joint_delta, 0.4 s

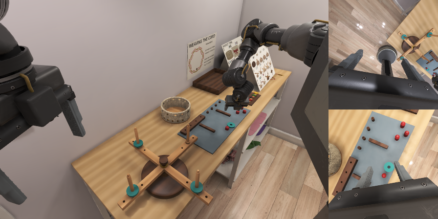R joints 82 71 -135 127 -72 -54 53, 254 -556 939, 9 -49 -87, -98 -18 0, 61. L joints 134 14 -131 74 -78 48 139, 587 237 1352, 0 0 -100, 0 -100 0, 110. Torso joints 892. Camera 367 357 1552, 25 -78 -58, -96 -28 -5

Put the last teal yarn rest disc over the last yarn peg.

R312501620411623459387500 L500502502503501498502500 T501
